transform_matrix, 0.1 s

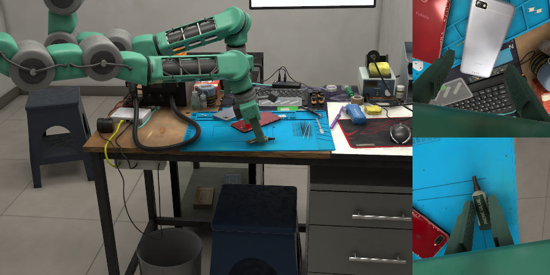R 602 179 11, 29 8 -95, 26 -97 0, 23. L 484 394 68, 0 0 -100, -85 53 0, 82. Base. Camera 859 -1281 707, -25 87 -42, 96 26 -5
right matrix: 0.920 0.259 0.295 0.602 0.245 -0.966 0.084 0.179 0.306 -0.005 -0.952 0.011; gripper: 0.023
left matrix: -0.534 -0.846 -0.002 0.484 -0.846 0.534 -0.001 0.394 0.002 0.001 -1.000 0.068; gripper: 0.082
base: 0.000 0.000 0.000

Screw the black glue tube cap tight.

right matrix: 0.919 0.257 0.298 0.603 0.244 -0.966 0.082 0.179 0.309 -0.002 -0.951 0.010; gripper: 0.021
left matrix: -0.534 -0.846 -0.002 0.485 -0.846 0.534 -0.002 0.394 0.003 0.001 -1.000 0.068
